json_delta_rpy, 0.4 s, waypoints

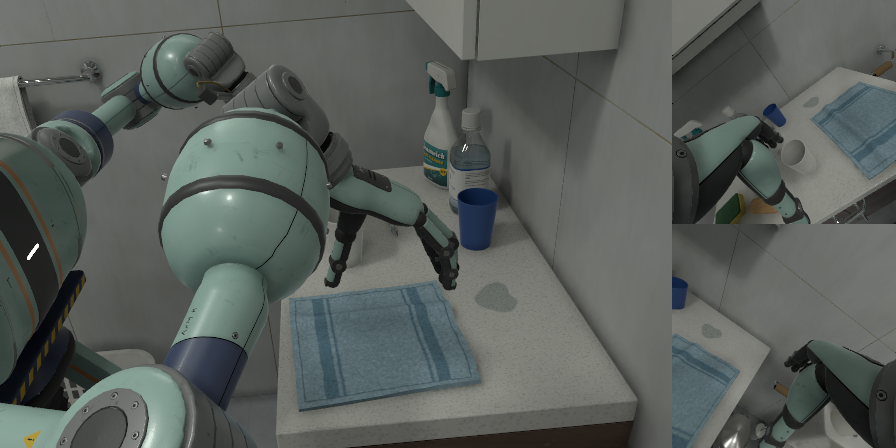R 521 -76 1115, 0 0 -100, 100 0 0, 96, tips 15 -12 123, 21 106 124, 4 106 125, -13 107 122. L 401 344 1061, -1 0 -100, -100 1 1, 96, tips 15 12 123, 21 -106 124, 4 -106 125, -13 -107 122. Camera 463 -610 1479, 1 87 -49, 100 -5 -7

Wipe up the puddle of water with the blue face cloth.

{"right": {"position": {"x": -0.1, "y": 0.0, "z": 0.5}, "rotation": {"roll": 0.1, "pitch": 0.0, "yaw": 0.0}, "grip": 0.59, "thumb": {"thumb_x": 62.3, "thumb_y": 88.1, "thumb_z": -32.0}, "index": {"index_x": 5.2, "index_y": 33.2, "index_z": -22.2}, "middle": {"middle_x": 0.0, "middle_y": 40.8, "middle_z": -17.1}, "ring": {"ring_x": -3.0, "ring_y": 29.0, "ring_z": -15.2}}, "left": {"position": {"x": 0.7, "y": 0.2, "z": 1.1}, "rotation": {"roll": 0.0, "pitch": 0.0, "yaw": 0.1}}}
